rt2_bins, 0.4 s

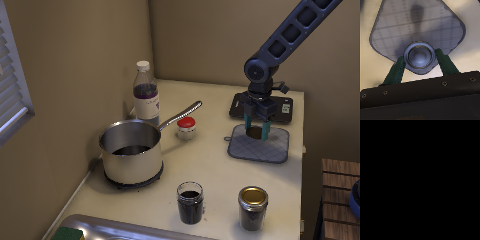R 527 -197 66, 1 -1 -100, -76 65 -2, 65. Camera 454 865 789, 24 -80 -54, -96 -26 -4

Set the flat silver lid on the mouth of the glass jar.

0 156 196 148 128 128 128 115
